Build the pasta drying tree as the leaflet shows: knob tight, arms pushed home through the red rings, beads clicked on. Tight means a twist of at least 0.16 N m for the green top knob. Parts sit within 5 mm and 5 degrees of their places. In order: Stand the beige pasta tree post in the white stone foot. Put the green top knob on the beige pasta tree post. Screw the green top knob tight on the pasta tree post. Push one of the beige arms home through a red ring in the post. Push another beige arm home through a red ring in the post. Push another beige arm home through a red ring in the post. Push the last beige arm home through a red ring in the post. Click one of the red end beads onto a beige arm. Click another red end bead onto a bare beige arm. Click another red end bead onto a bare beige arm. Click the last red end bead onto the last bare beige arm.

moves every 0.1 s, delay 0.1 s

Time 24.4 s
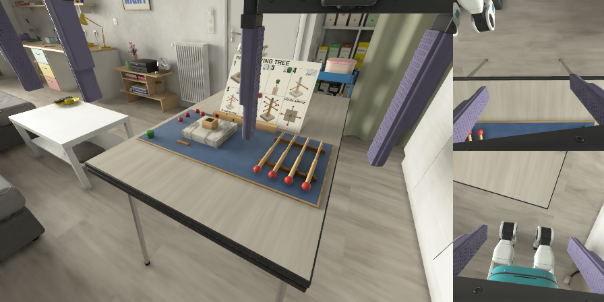C533 R523530301500600500592500462128e577497262 L434525331500600500407500538128e393485275 E522534

hold
E511504
E536513
E567524
E589531
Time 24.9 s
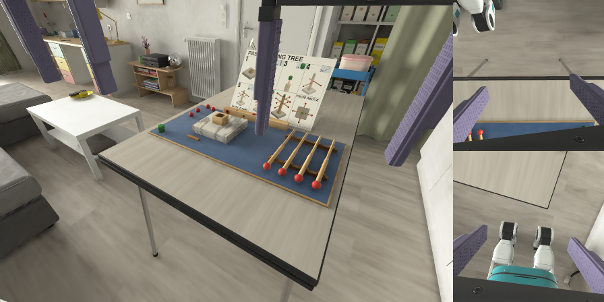C535 R529530299500600500589500454128e580496256 L443524336500600500411500546128e397484284 E527536

E591532
E572525
hold
hold
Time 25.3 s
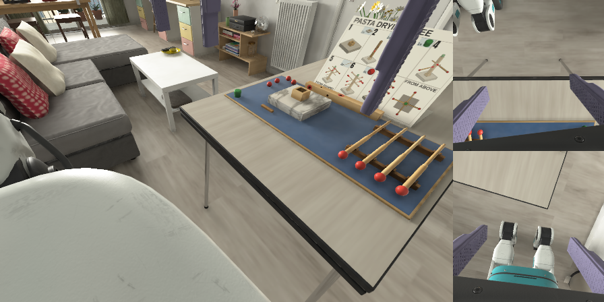C543 R551527286500600500567500426128e584494227 L485521350500600500433500574128e423482318 E548543

hold
hold
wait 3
B500500502
B500500507
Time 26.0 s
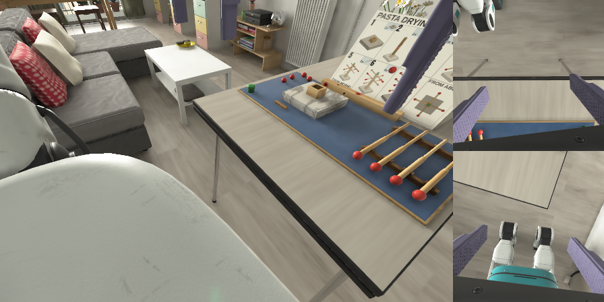C543 R553527284500600500564500423128e584494224 L489521351500600500436500577128e426482321 E550544

B500500515
B500500523
L499500500 B500500531
B500500539
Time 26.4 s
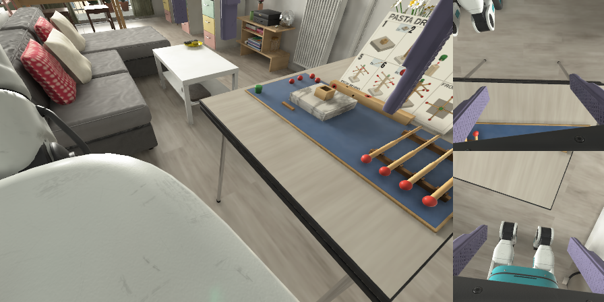C543 R553527284500600500564500423128e584494224 L489521351500600500436500577128e426482321 E550544

R499500501 B500500547
L499500500 B500500553
B500500559
B500500564
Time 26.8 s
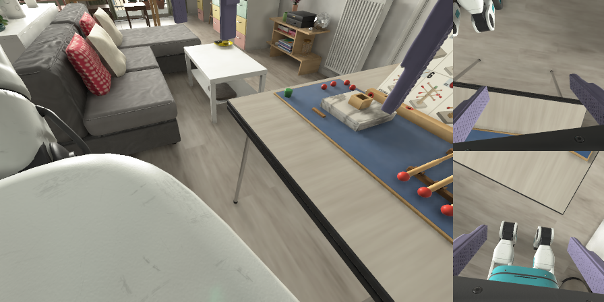C543 R553527284500600500564500423128e583494224 L489521351500600500436500577128e426482321 E550544

B500500569
B500500572
L499500500 B500500575
B500500578
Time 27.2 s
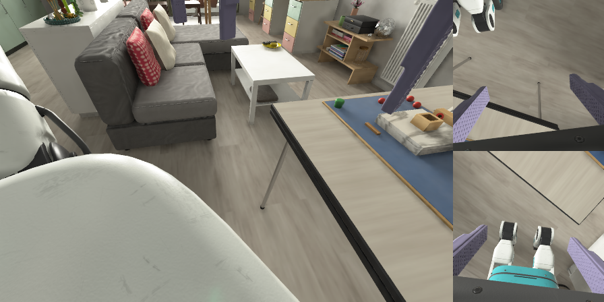C543 R553527284500600500564500423128e583494224 L489521351500600500436500577128e426482321 E550544

B500500580
B500500580
B500500579
B500500578
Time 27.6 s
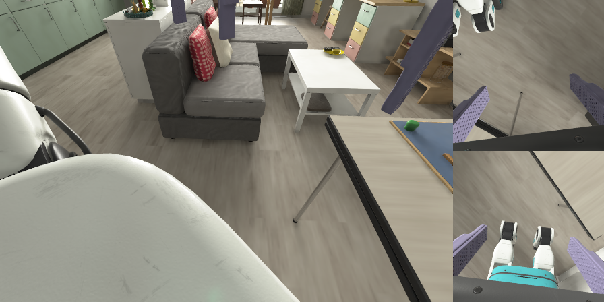C543 R553527284500600500564500423128e583494224 L488521351500600500436500577128e425482321 E550544

B500500576
B500500573
B500500570
B500500565
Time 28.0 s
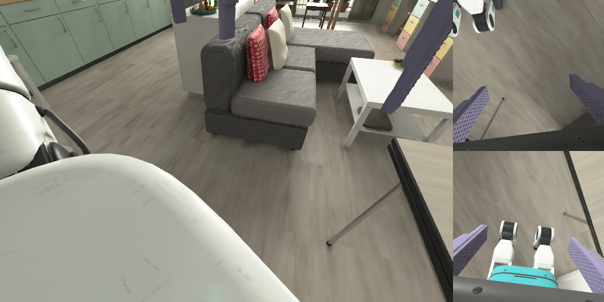C543 R553527284500600500564500423128e583494224 L488521351500600500436500577128e425482321 E550544

B500500559
L501500500 B500500553
B500500547
B500500540
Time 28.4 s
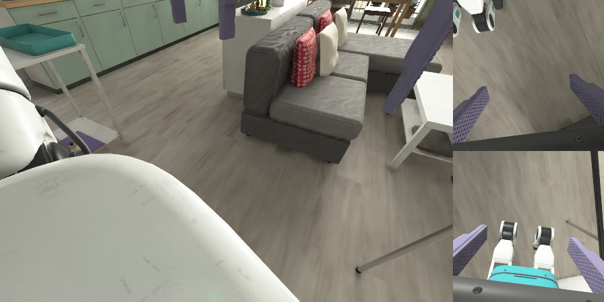C543 R553527284500600500564500423128e584494224 L489521351500600500436500577128e426482321 E550544

B500500533
B500500525
R501500499 L501500500 B500500516
L502500500 B500500508
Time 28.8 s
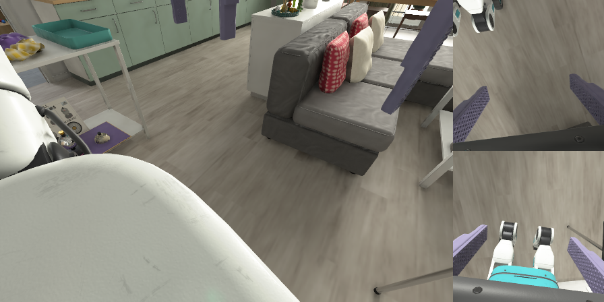C543 R553527284500600500564500423128e584494224 L489521351500600500436500577128e426482321 E550544

B503500502
B510500500
B519500500
B529500500
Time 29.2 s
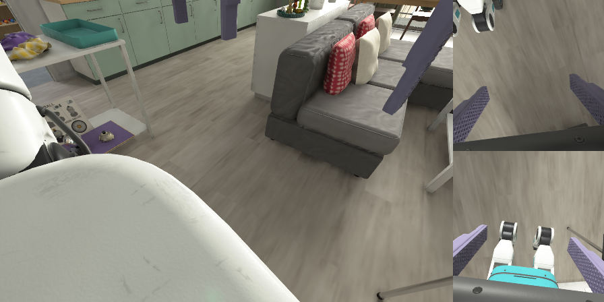C543 R554527284500600500564500423128e584494224 L489521351500600500436500577128e426482321 E550544

B538500500
B546500501
B552500501
B557500500
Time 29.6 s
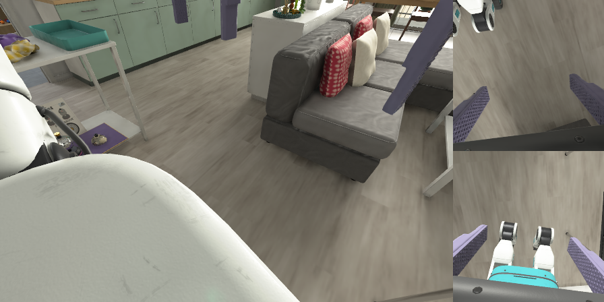C543 R554527284500600500564500423128e584494224 L489521351500600500436500577128e426482321 E550544

L500500500 B562500500
B565500501
B566500501
B566500501
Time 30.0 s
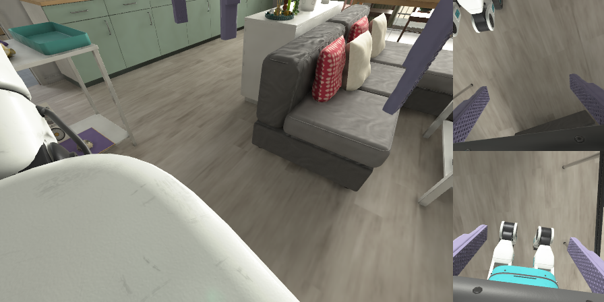C543 R554527284500600500564500423128e587494227 L489521351500600500436500577128e429482323 E550544

B565500501
B563500500
B558500500
B553500501
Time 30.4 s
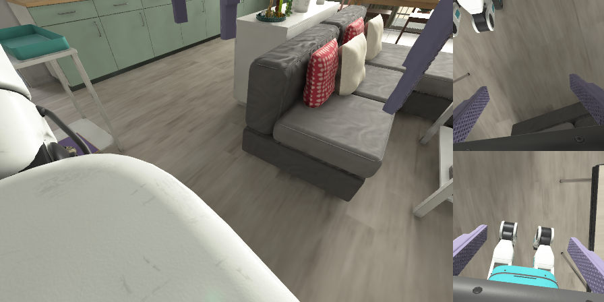C543 R553527284500600500564500423128e584494224 L489521351500600500436500577128e426482321 E550544

B546500501
B539500500
B531500500
B522500500
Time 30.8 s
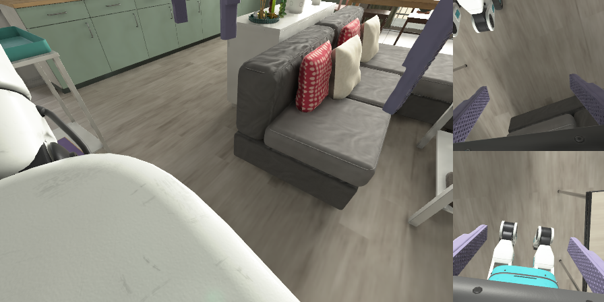C543 R553527284500600500564500423128e584494224 L489521351500600500436500577128e426481321 E550544

B512500500
hold
B499500497
B499500492
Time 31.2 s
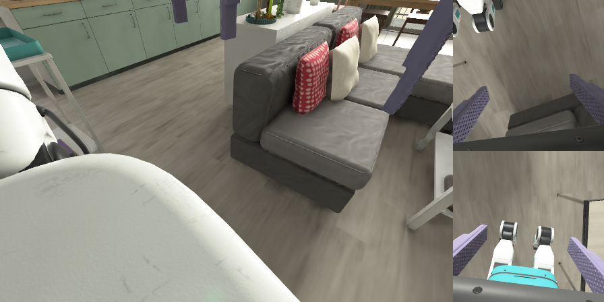C543 R553527284500600500564500423128e584494224 L489521351500600500436500577128e426481321 E550544

B500500487
B501500482
B501500478
L501500500 B501500474
